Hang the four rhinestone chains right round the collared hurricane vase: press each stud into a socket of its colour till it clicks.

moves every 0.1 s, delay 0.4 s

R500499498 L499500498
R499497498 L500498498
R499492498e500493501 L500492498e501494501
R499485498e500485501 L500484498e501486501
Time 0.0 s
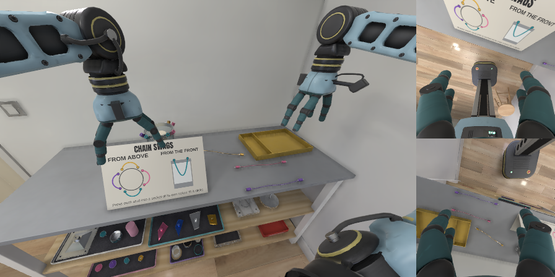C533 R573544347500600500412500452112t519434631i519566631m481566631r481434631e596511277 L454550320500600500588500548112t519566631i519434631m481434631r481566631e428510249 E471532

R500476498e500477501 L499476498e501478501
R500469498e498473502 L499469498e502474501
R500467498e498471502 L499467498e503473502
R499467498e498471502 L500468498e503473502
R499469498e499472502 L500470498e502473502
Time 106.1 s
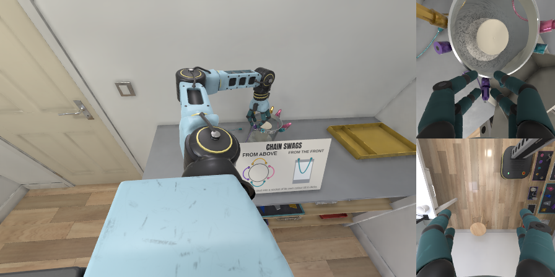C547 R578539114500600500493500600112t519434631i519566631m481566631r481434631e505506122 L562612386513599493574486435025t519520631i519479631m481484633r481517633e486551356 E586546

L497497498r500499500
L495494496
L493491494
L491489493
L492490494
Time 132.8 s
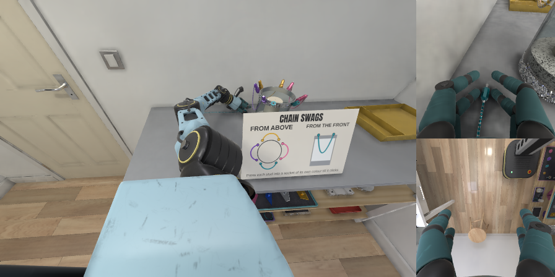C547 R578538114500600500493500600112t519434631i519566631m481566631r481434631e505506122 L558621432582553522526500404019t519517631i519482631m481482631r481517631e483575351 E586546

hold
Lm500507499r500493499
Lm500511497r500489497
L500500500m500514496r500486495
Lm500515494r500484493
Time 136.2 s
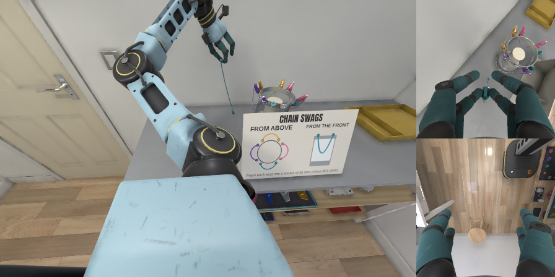C547 R578539114500600500493500600112t519434631i519566631m481566631r481434631e505506122 L518544409547585524564486425019t519517631i519482631m481488633r481513633e457536340 E586546

L503538474491492513500
L503543480494494509500
L508542484
L515536486498497503500
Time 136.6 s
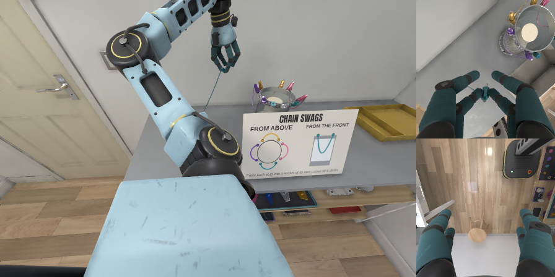C547 R578539114500600500493500600112t519434631i519566631m481566631r481434631e505506122 L518549395520597512579491440019t519517631i519482631m481488633r481513633e459527338 E586546

L526524487498498503500e510505510
L537514487499498503500
L546505487499498502500
L551501486499498502500
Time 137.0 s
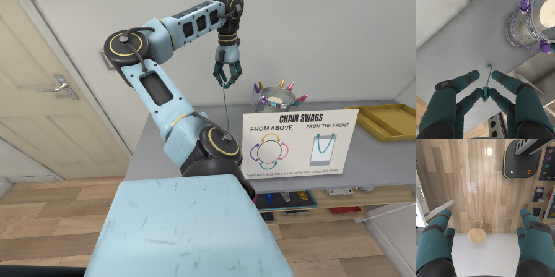C547 R578539114500600500493500600112t519434631i519566631m481566631r481434631e505506122 L520563388509599506584496446019t519517631i519482631m481488633r481513633e459527337 E586546

L552499486
L553498486499498501500
L552498487
L551498487500498501500
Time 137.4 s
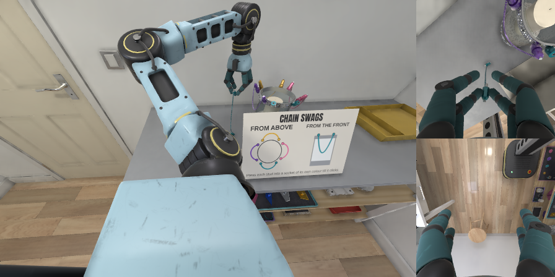C547 R578538114500600500493500600112t519434631i519566631m481566631r481434631e505506122 L531567384506600506585498448019t519517631i519482631m481488633r481513633e463527341 E586546

L547500489
L543502490
L537505493e533504509
L531506495499500499500e527502506
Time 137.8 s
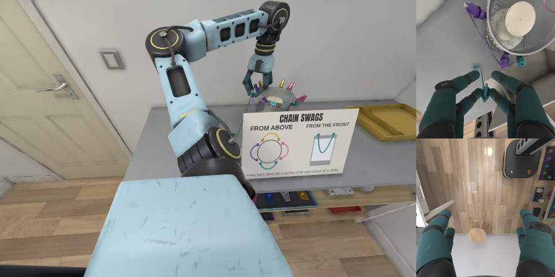C547 R578538114500600500493500600112t519434631i519566631m481566631r481434631e505506122 L549566380503600505586499449019t519517631i519482631m481488633r481513633e476527348 E586546

L522507497
L514506498
L507504499
hold
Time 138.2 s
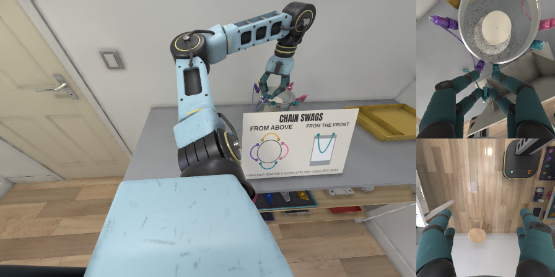C547 R578539114500600500493500600112t519434631i519566631m481566631r481434631e505505122 L562567377502600505587501450019t519517631i519482631m481488633r481513633e489530353 E586546

hold
hold
hold
hold
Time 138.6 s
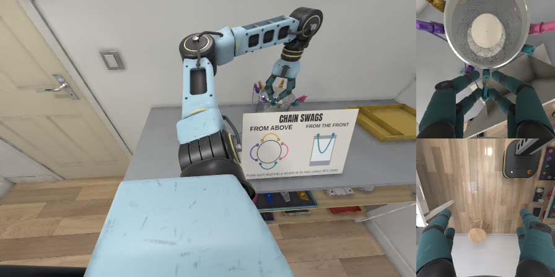C547 R577539114500600500493500600112t519434631i519566631m481566631r481434631e505506122 L567569376502600504587500450019t519517631i519482631m481488633r481513633e494530354 E586546

hold
hold
hold
hold
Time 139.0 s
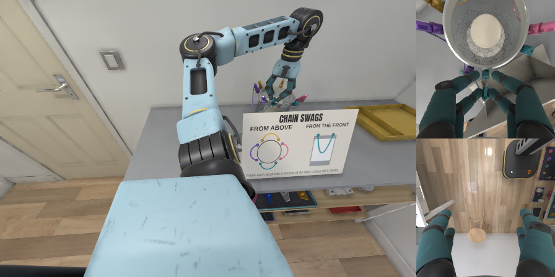C547 R578539114500600500493500600112t519434631i519566631m481566631r481434631e505506122 L568569376503600504587500450019t519517631i519482631m481488633r481513633e494530354 E586546

L499500501502498503500
L500502502503495506500
L501505503503494508500
L502507504503494508500
L503508504503496505500
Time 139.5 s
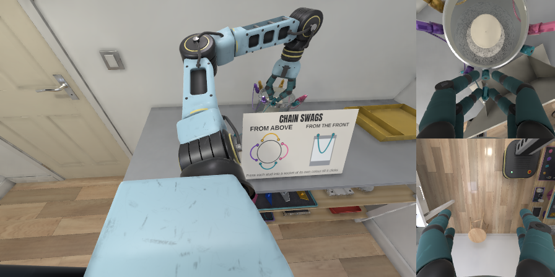C547 R578539114500600500493500600112t519434631i519566631m481566631r481434631e505506122 L568569376503600504587500450019t519517631i519482631m481488633r481513633e494530354 E586546

L502508505
L502506504501499501500
L501505503
hold
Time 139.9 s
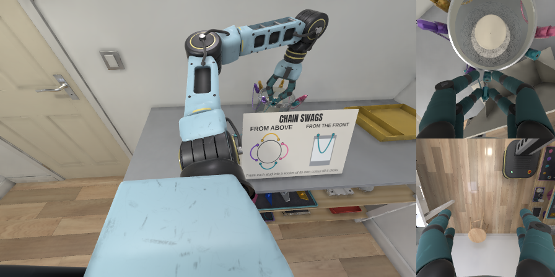C547 R578539114500600500493500600112t519434631i519566631m481566631r481434631e505506122 L568571378495600507589508455019t519517631i519482631m481488633r481513633e498529354 E586546

hold
hold
hold
hold
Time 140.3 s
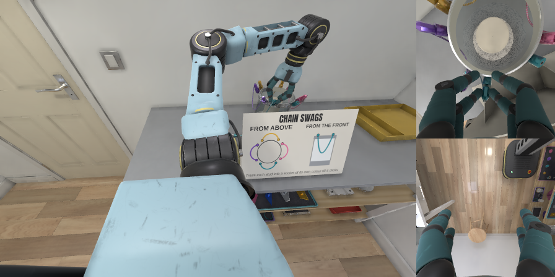C547 R577539114500600500493500600112t519434631i519566631m481566631r481434631e505506122 L569573379492599508590511457019t519517631i519482631m481488633r481513633e500528353 E586546

hold
hold
hold
hold
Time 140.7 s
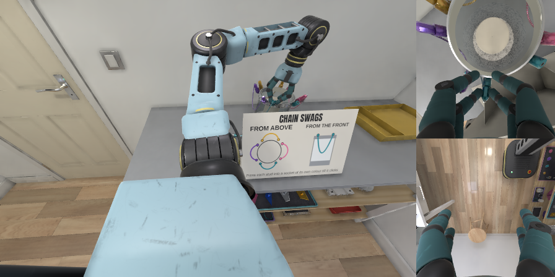C547 R578539114500600500493500600112t519434631i519566631m481566631r481434631e505506122 L569574379492599509590511457019t519517631i519482631m481488633r481513633e501529354 E586546

Lm500502499r500498499
Lm500501500r500499500
L499500500500500499500t500502500i500498500m500499500r500501500
L498499499t500504500i500496500m500497500r500503500
L497496497499502497500t500501500i500499500
L495492494498503496500
L494489492497505493500m500494499r500506499
L493489490497506492500m500495499r500504499
L495492492497505493500m500497499r500503499
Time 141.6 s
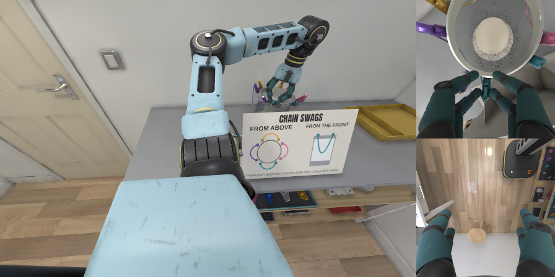C547 R578539114500600500493500600112t519434631i519566631m481566631r481434631e505506122 L569573379493599508590510457024t519520631i519480631m481485633r481515633e500529354 E586546

Lm500500499r500500499
hold
hold
hold
